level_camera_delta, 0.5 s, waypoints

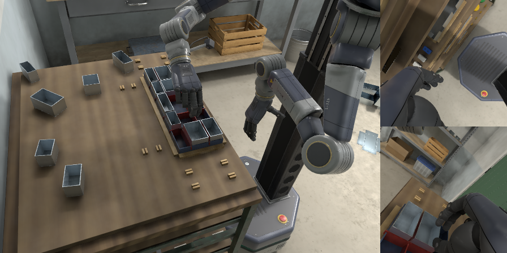R 45 582 661, 8 96 -26, 30 -28 -91, 18, tips 15 30 124, 24 63 126, 7 64 125, -10 41 66, -22 39 59. L 309 696 736, 64 76 0, 76 -64 13, 96, tips 15 12 123, 21 -106 124, 4 -106 125, -13 -107 122, -28 -104 102. Base. Camera 1576, 5 70 71, 100 -6 0

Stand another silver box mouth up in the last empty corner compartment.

R500500499500500500501t500499500i500500500m500500500r500499500l500500500 L500500499500500500500 B496484553
